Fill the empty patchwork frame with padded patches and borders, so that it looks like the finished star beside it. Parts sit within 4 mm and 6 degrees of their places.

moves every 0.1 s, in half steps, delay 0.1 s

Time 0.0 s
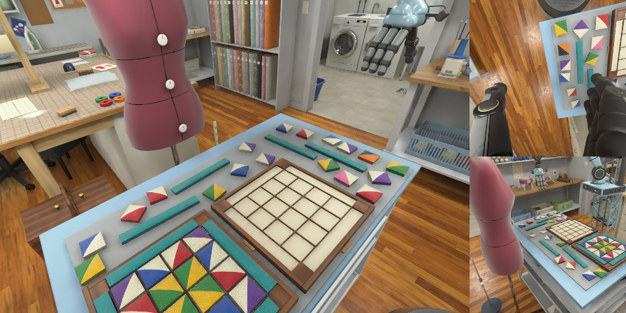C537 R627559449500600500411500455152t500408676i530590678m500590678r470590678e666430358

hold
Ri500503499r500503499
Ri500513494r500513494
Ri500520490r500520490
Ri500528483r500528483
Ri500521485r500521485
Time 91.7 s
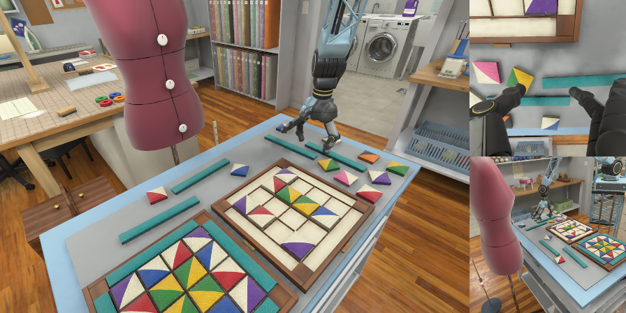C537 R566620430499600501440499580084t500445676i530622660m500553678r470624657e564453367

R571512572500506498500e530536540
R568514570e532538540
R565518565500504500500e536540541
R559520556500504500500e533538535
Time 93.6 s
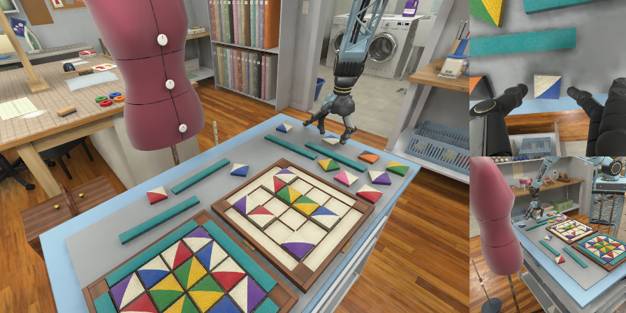C537 R593630455500600500447500585073t500451676i530621660m500547678r470624657e578471384

R500510500t500512500m500488500
Rt500512500m500488500
R500502498t500501500m500498500
Rt500501499i500502498m500496498r500496503
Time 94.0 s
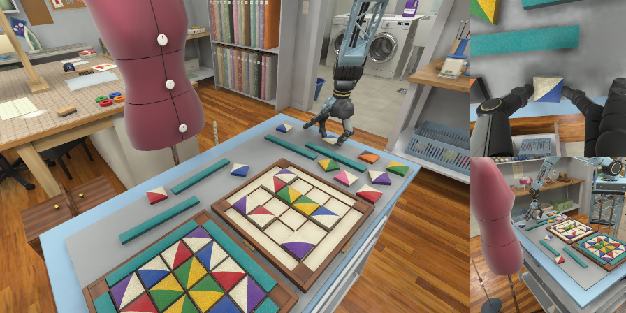C537 R593633455500600500446500584051t500462676i530621660m500537679r470624657e578473385

R500500500i500499501r500493506
R500488500t500502499i500498501r500492506
R500474498i500498501r500493505
R494464491500504500500r500493505
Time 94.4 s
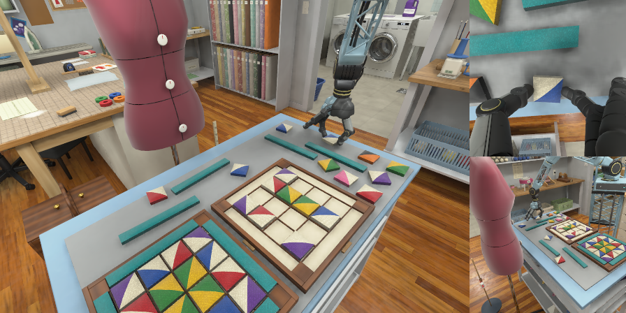C537 R593632455500600500446500584052t500461676i530618663m500536678r470617663e578473385

R488460482500508500500i500494504
R477462464500514500500
R467466446500522500500i500494504r500498501
R451474425500528500500
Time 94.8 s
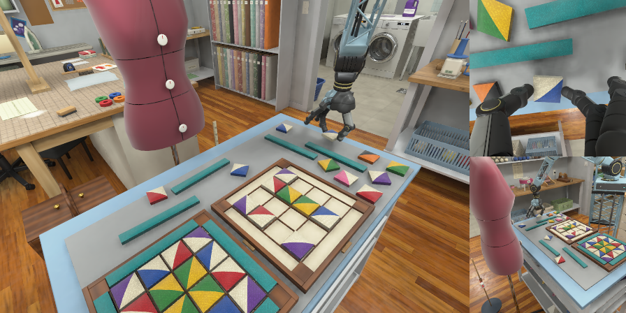C537 R590624450500600500453500588052t500461676i530613666m500536678r470612667e576465380

R445482415500530500500e445460449
R442488411500530500500
R442494411498532500500
R441498409498532500500
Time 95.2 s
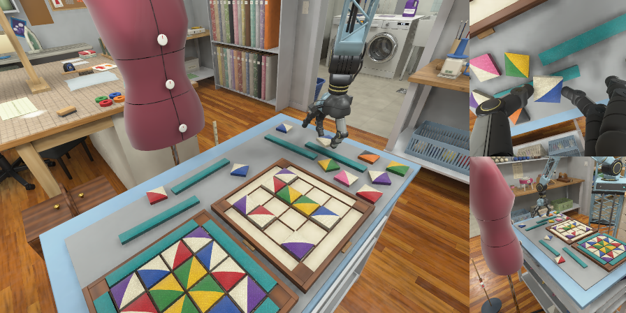C537 R578620432500600501474499597052t500461676i530611667m500536678r470610667e566456370

R441498409498530499500
R441500409500530498500
R441500409500530500500
R444500411500530500500
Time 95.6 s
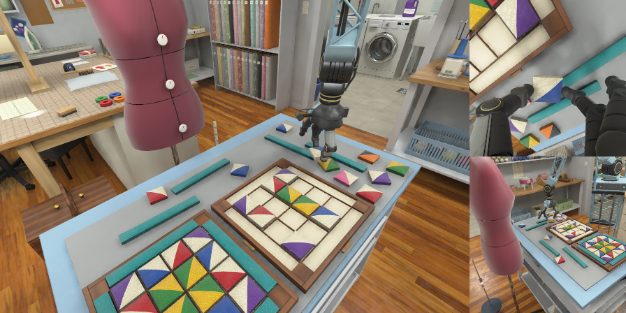C537 R565620413500600501497499600052t500461676i530611667m500536678r470610667e555450359

R444500411498530500500e451486442
R441500409498530500500
R441500409500532500500
R442500411500532500500
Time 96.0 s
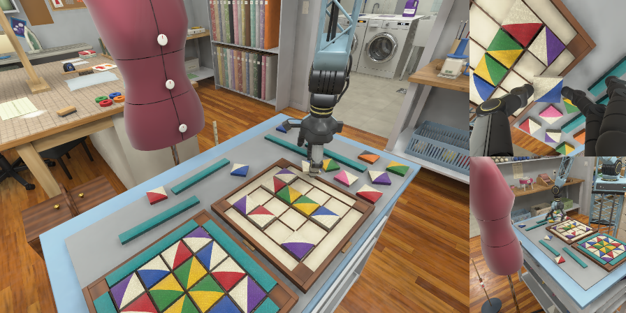C537 R553620394500600501520499598052t500461676i530611667m500536678r470610667e546446347

R442500411498530500500
R441500409498530500500
R441500409500530500500
R443500409500530500500e451496417
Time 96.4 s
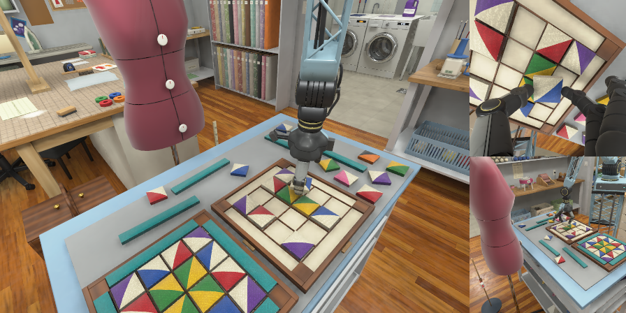C537 R540620375500600501543499591052t500461676i530611667m500536678r470610667e537444333

R442500411500530500500e450500413
R442502411498530499500e457502416
R447506416498530499500e463504421
R456514428500528500500e466510434
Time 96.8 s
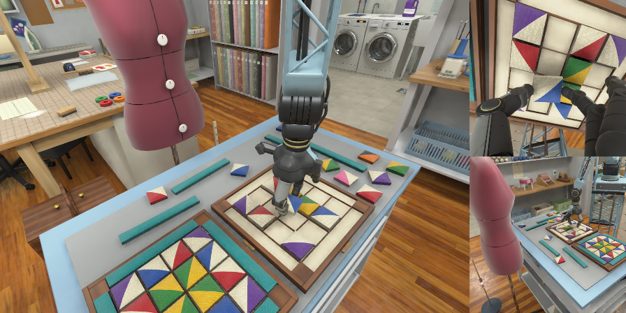C537 R528620357501600501562499579052t500461676i530611667m500536678r470610667e527443315

R461518441500524500500e469514450
R474516461500518500500e480514470
R484512477500512500500
R493508489
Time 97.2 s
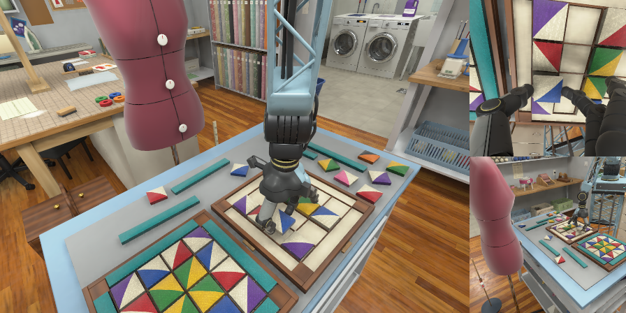C537 R521624346502600501574498567052t500461676i530611667m500536678r470610667e521446304

R497504495500502502500
hold
hold
hold
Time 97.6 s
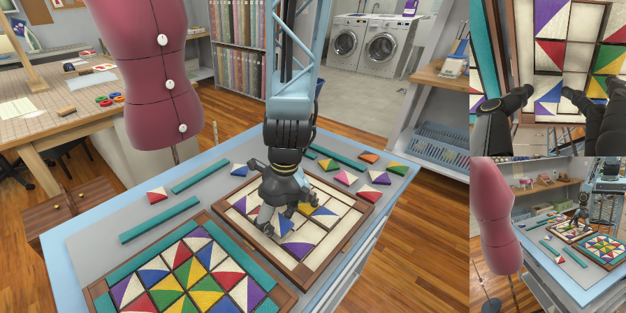C537 R520624345501600501575498566052t500461676i530611667m500536678r470610667e520446304

hold
hold
R500508502500502498500
R499516502500504498500
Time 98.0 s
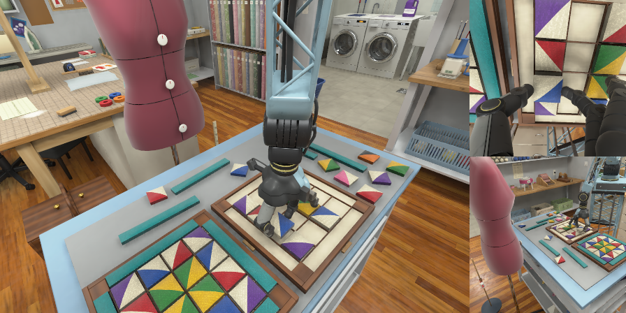C537 R520624345501600501575498566052t500461676i530611667m500536678r470610667e521446304

R498520500
R500518500
R500514500
R500510500
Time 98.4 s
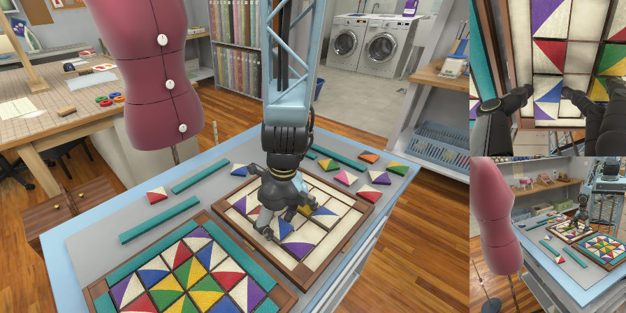C537 R520628345502600501576498565052t500461676i530611667m500536678r470610667e519450305

R500506500
hold
hold
hold
R500500500t500502500m500498500
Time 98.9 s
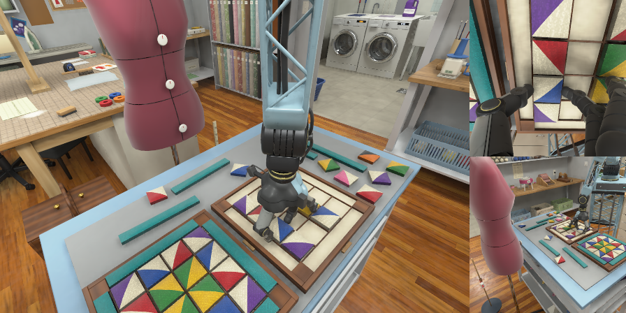C537 R520630345502600501576498565052t500461676i530611667m500536678r470610667e518451307

R500502500t500501500m500499500
Rt500499500m500501500
Rt500499500
R500498500t500498500m500501500
R500494500t500498500m500501500
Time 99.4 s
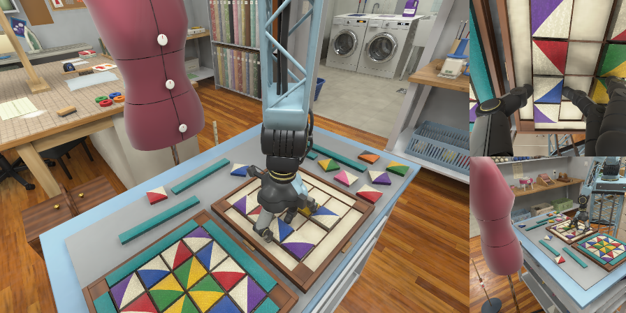C537 R520630345502600501576498565055t500460676i530611667m500538678r470610667e518451307

R500484500t500496500m500503500
R502474501i500505497m500504500r500505497
R506466507i500509494r500509494
R512462516i500510492r500510493
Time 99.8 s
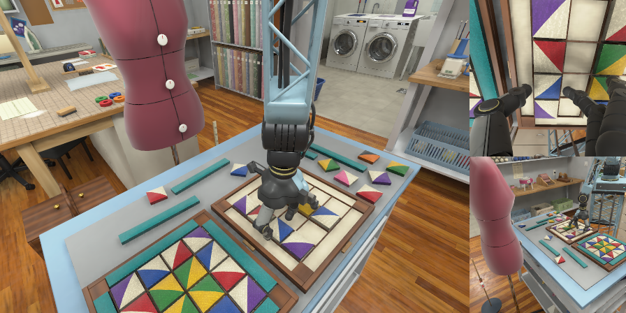C537 R520626345502600501576498565061t500457676i530613666m500541678r470613666e519449305

R524468533i500508494r500508493
R537480553i500506495r500506495
R550490572e516500552
R558498581498500500500
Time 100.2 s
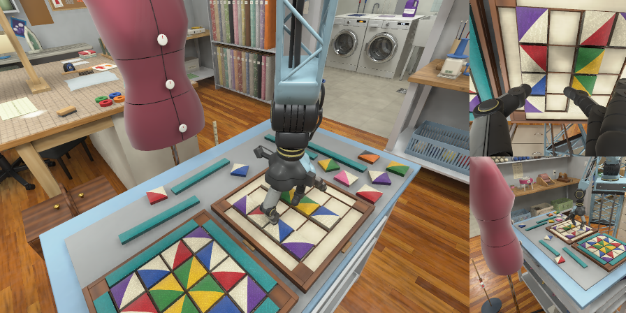C537 R526620353502600501576498565062t500456676i530624658m500542678r470623658e523444306

R561500582i500503498
R562500586
R562500586i500502498
R561500584
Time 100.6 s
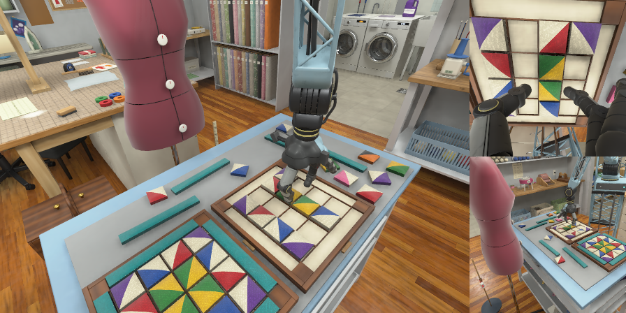C537 R539620371501600500576499565062t500456676i530624657m500542678r470624657e528445321

R561500584
R562500586e525518560
R562500586e524520558
R559500585500500502500e528520559
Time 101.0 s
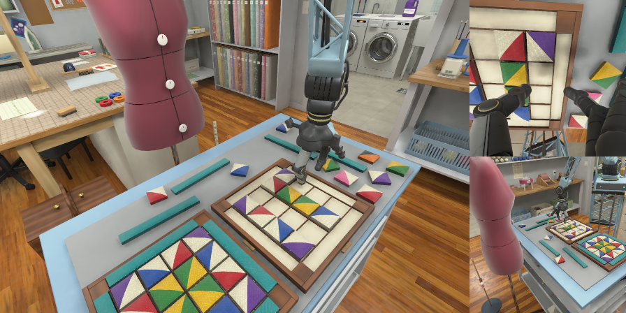C537 R552620389501600500576499565062t500456676i530625657m500542678r470624657e534448335

R562500586
R563502584
R561506584
R561512584
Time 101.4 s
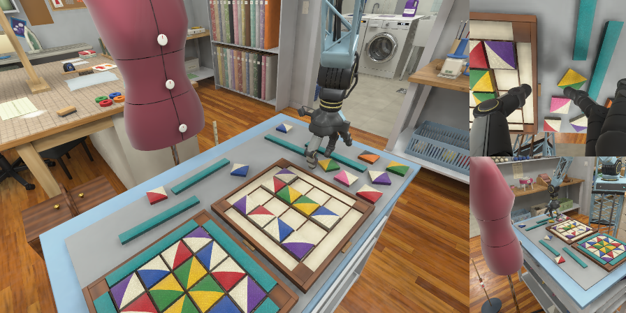C537 R566621407500600500576500565062t500456676i530625657m500542678r470624657e540453348

R559516585
R558518579
R549520568e526540549
R540520554e520536540
